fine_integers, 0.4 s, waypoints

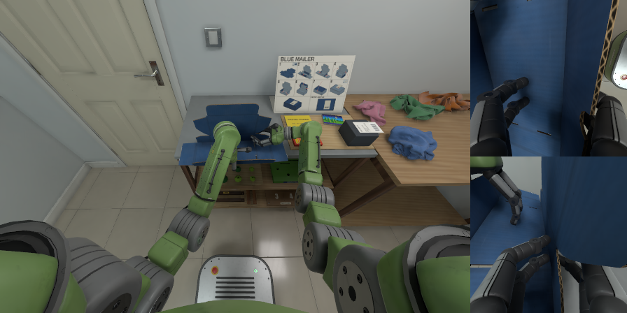R 660 -87 905, 21 90 -38, 93 -8 35, 4, tips 18 -4 143, 18 16 148, -18 15 145, -18 -6 146. L 549 27 864, 32 -1 -95, -95 -2 -32, 64, tips 18 40 146, 18 -40 147, -18 -41 147, -18 40 147. Base. Camera 106 0 1460, 61 1 -79, 1 -100 0
65990,-8658,90491,-14658,-17108,-13491,414,1828,-374,14316,1842,1640,14815,-1842,1539,14452,-1842,-618,14619,54863,2687,86392,-20725,20356,-3507,6374,1839,3988,14649,1842,-3986,14650,-1842,-4086,14655,-1842,4018,14661,0,0,0

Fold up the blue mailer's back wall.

65783,-8156,90296,-15434,-16102,-13209,5065,1828,-3245,14651,1842,3879,14493,-1842,4494,14571,-1842,-3334,14663,54786,2730,85227,-20956,20646,-3246,6412,1824,3979,14651,1842,-4023,14653,-1842,-3501,14751,-1842,3922,14712,-15,-8,-5
